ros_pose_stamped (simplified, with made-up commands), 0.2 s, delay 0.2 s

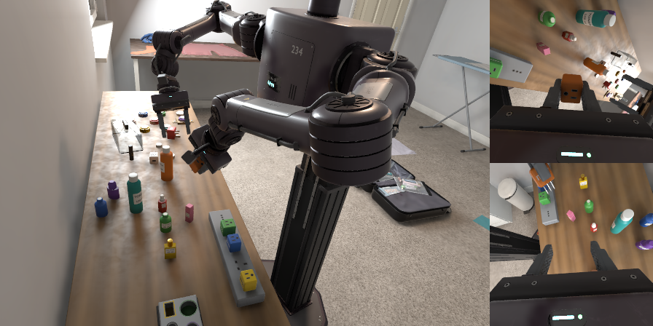R 320 -249 1034, 5 57 -82, 93 -32 -17, 64. L 325 -71 1021, 3 -59 -81, 27 -77 58, 31. Base. Camera 635 584 1480, -49 -70 -52, -85 52 11
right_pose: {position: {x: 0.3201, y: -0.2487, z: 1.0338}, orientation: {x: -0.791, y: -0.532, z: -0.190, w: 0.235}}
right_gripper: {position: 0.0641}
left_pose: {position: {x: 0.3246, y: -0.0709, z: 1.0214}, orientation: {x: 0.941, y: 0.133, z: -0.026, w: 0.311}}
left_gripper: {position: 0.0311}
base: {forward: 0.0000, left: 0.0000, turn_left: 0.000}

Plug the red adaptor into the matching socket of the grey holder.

right_pose: {position: {x: 0.2841, y: -0.3591, z: 1.0071}, orientation: {x: -0.912, y: -0.343, z: -0.097, w: 0.201}}
left_pose: {position: {x: 0.2975, y: -0.0556, z: 0.9913}, orientation: {x: 0.931, y: 0.298, z: -0.054, w: 0.205}}
left_gripper: {position: 0.0000}
